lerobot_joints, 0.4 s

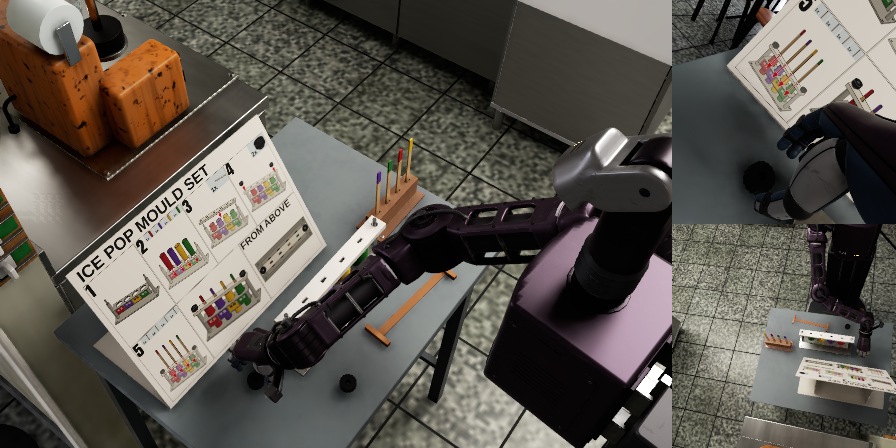R joints 55 -9 -97 70 20 -69 81, 452 197 47, -1 0 -100, 97 25 -1, 45, tips 12 11 105, 18 68 105, 4 68 105, -11 69 102, -23 70 92. Torso joints 761. Base. Camera -35 510 1220, 41 -44 -80, -72 -69 1
{"j1.pos": 54.5, "j2.pos": -8.6, "j3.pos": -97.0, "j4.pos": 70.1, "j5.pos": 19.7, "j6.pos": -68.5, "j7.pos": 81.2, "grip.pos": 55, "thumb_x.pos": 12.4, "thumb_y.pos": 10.8, "thumb_z.pos": 104.8, "index_x.pos": 17.5, "index_y.pos": 68.1, "index_z.pos": 105.1, "middle_x.pos": 3.7, "middle_y.pos": 68.0, "middle_z.pos": 105.1, "ring_x.pos": -10.9, "ring_y.pos": 68.5, "ring_z.pos": 101.8, "little_x.pos": -22.8, "little_y.pos": 69.8, "little_z.pos": 91.7, "t1.pos": 761.5, "forward.pos": 0.0, "left.pos": 0.0, "turn_left.pos": 0.0}

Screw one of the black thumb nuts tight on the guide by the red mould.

{"j1.pos": 53.8, "j2.pos": -8.8, "j3.pos": -96.7, "j4.pos": 69.1, "j5.pos": 19.0, "j6.pos": -67.9, "j7.pos": 80.8, "grip.pos": 56, "thumb_x.pos": 12.5, "thumb_y.pos": 10.6, "thumb_z.pos": 104.8, "index_x.pos": 17.5, "index_y.pos": 67.7, "index_z.pos": 105.0, "middle_x.pos": 3.7, "middle_y.pos": 68.1, "middle_z.pos": 105.1, "ring_x.pos": -10.9, "ring_y.pos": 68.7, "ring_z.pos": 101.8, "little_x.pos": -22.7, "little_y.pos": 69.5, "little_z.pos": 91.7, "t1.pos": 761.3, "forward.pos": 0.2, "left.pos": -0.2, "turn_left.pos": 0.0}
